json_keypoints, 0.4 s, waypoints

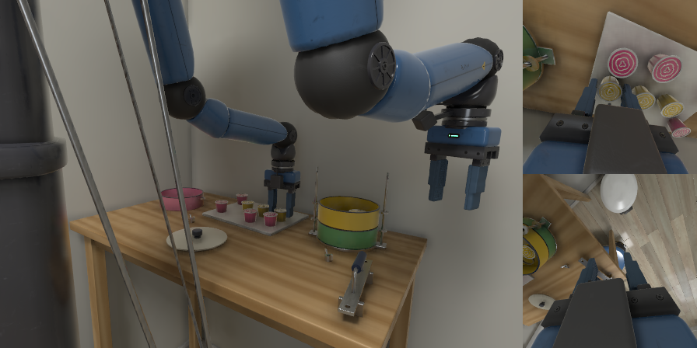R 509 -170 182, 0 0 -100, 0 -100 0, 50. L 460 280 39, -1 0 -100, -50 86 1, 45. Base. Camera -47 -449 317, 51 84 -19, 86 -51 2
{"right": {"points": [509.0, -169.9, 301.7, 508.7, -134.9, 181.7, 508.7, -204.7, 181.7]}, "left": {"points": [460.4, 279.4, 158.7, 443.3, 308.0, 38.9, 476.1, 251.4, 38.5]}, "base": [0.0, 0.0, 0.000]}

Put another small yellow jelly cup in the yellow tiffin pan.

{"right": {"points": [508.9, -169.9, 301.7, 508.6, -134.8, 181.8, 508.7, -204.7, 181.7]}, "left": {"points": [460.8, 279.5, 158.8, 445.1, 305.4, 39.0, 474.9, 254.1, 38.7]}, "base": [-0.1, 0.0, 0.000]}
